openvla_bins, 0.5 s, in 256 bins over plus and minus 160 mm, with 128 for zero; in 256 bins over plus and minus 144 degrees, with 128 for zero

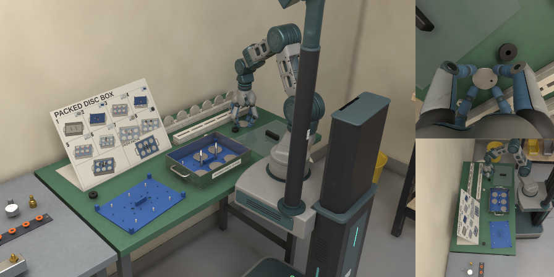R 156 -76 2100, 0 86 51, -75 -34 57, 53, tips 0 -36 158, 36 0 158, 0 36 158, -35 0 157. Base. Camera 1022, 0 -86 -51

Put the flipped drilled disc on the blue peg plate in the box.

128 127 128 128 128 128 60 128 132 127 120 128 126 128 121 126 131 128 126 128 128 128
